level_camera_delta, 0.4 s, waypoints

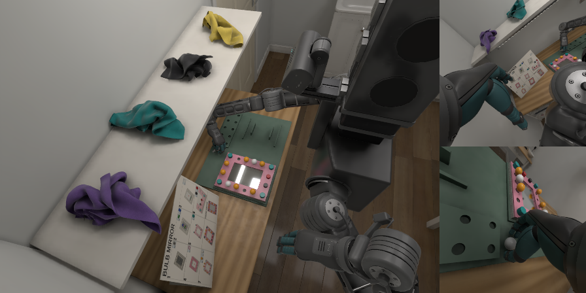R -149 1215 775, -24 96 -11, 62 7 -79, 42, tips 15 18 124, 24 75 125, 6 75 125, -10 41 66. L 140 675 120, 0 100 0, 93 0 -36, 96, tips 15 12 123, 21 -106 124, 4 -106 125, -13 -107 122. Base. Camera 1250, -9 84 54, 99 11 0

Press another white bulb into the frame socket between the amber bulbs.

R503486502492521499501t500500500i500500500m500500500r500500500 L500500500 B500499500
